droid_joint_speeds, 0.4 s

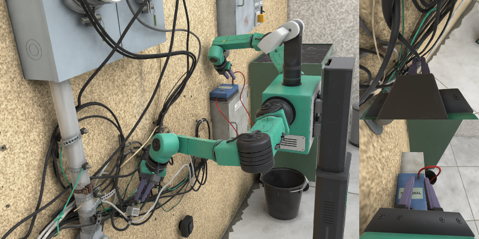R joints -37 138 17 62 -90 85 94, 473 -539 1022, -7 -72 -69, -99 10 0, 26. L joints 73 100 -82 123 70 -57 -25, 456 432 871, 47 7 -88, -71 -56 -42, 10. Torso joints 674. Camera -192 1306 1550, 44 -82 -36, -89 -45 -8

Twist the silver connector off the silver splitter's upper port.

[-0.01, 0.00, 0.00, -0.01, 0.00, 0.00, 0.00, 0.67, -0.20, 0.08, -0.65, 0.37, -2.25, 0.07, 2.78, 1.00, 0.000]
